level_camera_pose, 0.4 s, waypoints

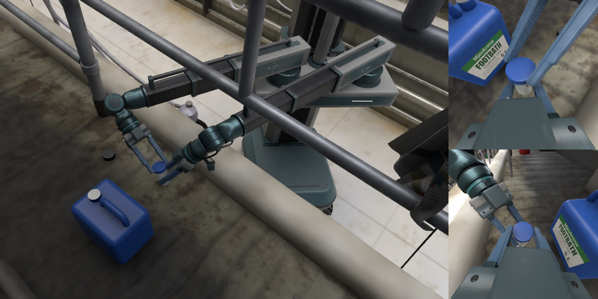R -165 934 654, 61 51 -61, -74 8 -67, 45. L -153 987 647, -67 74 -10, -5 9 99, 37. Camera 1102, 4 79 61, 100 -6 0
R459733413561551439426508433045 L462747412433574490495509599037

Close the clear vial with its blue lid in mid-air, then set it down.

R459734414561551439426509433035 L462748412434574490495509599028
